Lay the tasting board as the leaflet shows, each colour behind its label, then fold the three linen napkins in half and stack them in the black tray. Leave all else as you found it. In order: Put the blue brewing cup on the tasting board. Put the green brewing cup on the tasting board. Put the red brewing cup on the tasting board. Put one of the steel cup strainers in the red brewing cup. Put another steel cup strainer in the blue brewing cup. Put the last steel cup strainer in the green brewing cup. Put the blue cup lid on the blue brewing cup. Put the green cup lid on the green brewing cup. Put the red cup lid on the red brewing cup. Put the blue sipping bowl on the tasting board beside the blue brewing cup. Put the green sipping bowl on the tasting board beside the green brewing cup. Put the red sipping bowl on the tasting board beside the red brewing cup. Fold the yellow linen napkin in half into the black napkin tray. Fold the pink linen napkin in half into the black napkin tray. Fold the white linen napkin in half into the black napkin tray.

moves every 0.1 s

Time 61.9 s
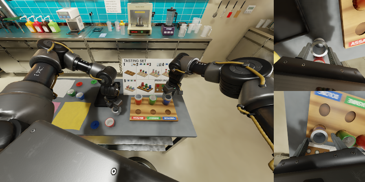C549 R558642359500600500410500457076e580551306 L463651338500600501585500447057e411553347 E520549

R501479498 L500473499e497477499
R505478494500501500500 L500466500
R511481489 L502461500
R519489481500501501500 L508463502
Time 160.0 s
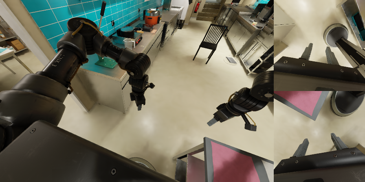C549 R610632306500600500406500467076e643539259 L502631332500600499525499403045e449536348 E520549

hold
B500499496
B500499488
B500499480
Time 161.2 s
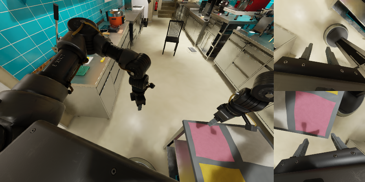C549 R610632305500600500406500467076e644539260 L502631332500600499525499403045e450536350 E520549

R501500499 B500499429
B500499425
B499499422
B499499421
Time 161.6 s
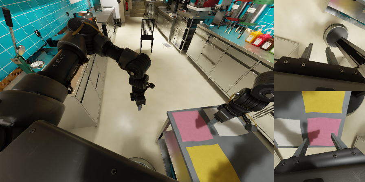C549 R610632306500600500406500467076e643539260 L502631332500600499525499403045e450536350 E520549

L500499499 B499499417
B500499417
B500499417
B499499417
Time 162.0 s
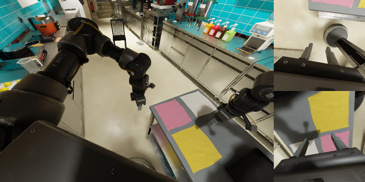C549 R610632306500600500406500467076e642540265 L502631332500600499525499403045e446536348 E520549

B499499420
L499500499 B499499421
B499499424
B499499425
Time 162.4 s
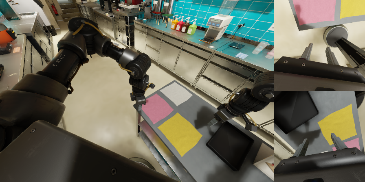C549 R610632306500600500406500467076e642540265 L503631332500600500525499403045e446536349 E520549

B499499429
B499499436
B499499438
B499499444
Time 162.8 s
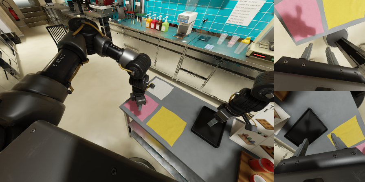C549 R610632306500600500406500467076e643540260 L502631332500600499525500403045e450536350 E520549

L498500500 B499499451
B499499456
B499499462
R499500501 B499499469
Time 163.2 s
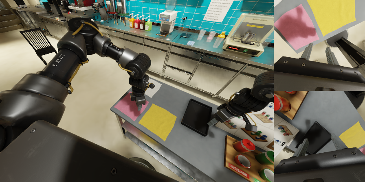C549 R610632306500600500406500467076e643540262 L502631332500600500525500403045e448537350 E520549

B499499477
B500499484
R498499501 L498500500 B500499491
hold
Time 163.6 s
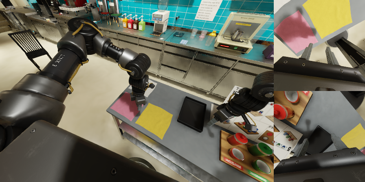C549 R610632306500600500406500467076e643540261 L502631332500600500525500403045e450537350 E520549

hold
hold
hold
hold
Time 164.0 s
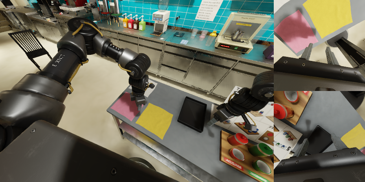C549 R610632306500600500406500467076e643539261 L502631332500600500525500403045e450537350 E520549

hold
hold
hold
R499501500 L499501500 B500500500
R500506500e500506500 L500506500e500506500
